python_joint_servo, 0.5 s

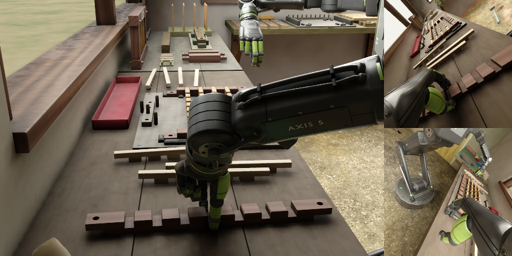R joints 85 64 -86 72 124 -97 -101, 441 -384 84, 0 -1 -100, -35 94 0, 43, tips 15 18 124, 24 75 125, 7 76 125, -10 40 66, -21 39 59. L joints 85 90 -104 90 128 -61 -82, 366 457 4, 0 1 -100, -41 91 1, 26, tips 15 -26 125, 24 -67 125, 6 -67 125, -10 -40 65, -21 -39 59. Torso joints 372. Base. Camera 220 1016 378, 28 -89 -36, -95 -30 -1
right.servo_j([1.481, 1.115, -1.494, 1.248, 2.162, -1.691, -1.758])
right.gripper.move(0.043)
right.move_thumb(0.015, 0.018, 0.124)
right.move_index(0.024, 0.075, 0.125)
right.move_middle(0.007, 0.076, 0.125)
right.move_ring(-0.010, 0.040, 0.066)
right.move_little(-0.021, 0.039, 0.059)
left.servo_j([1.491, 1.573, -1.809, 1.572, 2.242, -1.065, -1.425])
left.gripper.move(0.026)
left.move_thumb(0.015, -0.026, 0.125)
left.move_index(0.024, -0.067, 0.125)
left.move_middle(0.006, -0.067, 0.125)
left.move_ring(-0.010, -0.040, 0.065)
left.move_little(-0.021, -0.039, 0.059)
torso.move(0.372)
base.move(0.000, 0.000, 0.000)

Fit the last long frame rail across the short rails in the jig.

right.servo_j([1.481, 1.116, -1.494, 1.249, 2.163, -1.690, -1.758])
right.move_middle(0.006, 0.076, 0.125)
left.servo_j([1.550, 1.604, -1.710, 1.629, 2.180, -1.164, -1.277])
left.gripper.move(0.010)
left.move_thumb(0.017, -0.045, 0.119)
left.move_index(0.023, -0.058, 0.123)
left.move_middle(0.006, -0.059, 0.122)
left.move_ring(-0.010, -0.040, 0.059)
left.move_little(-0.020, -0.039, 0.055)
